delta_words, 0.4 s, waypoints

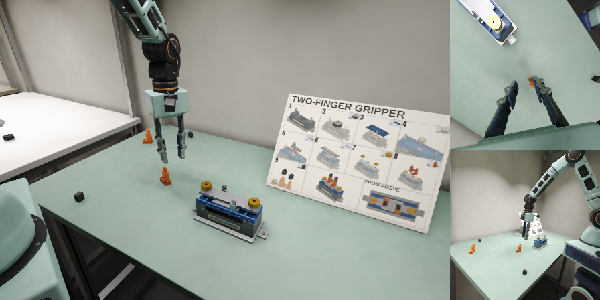R -146 334 603, 0 100 0, -84 0 -55, 39. Base. Camera 460, 1 47 88, 100 -1 0

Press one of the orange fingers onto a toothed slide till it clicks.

R left 44 down 28 away 33 ccw 10
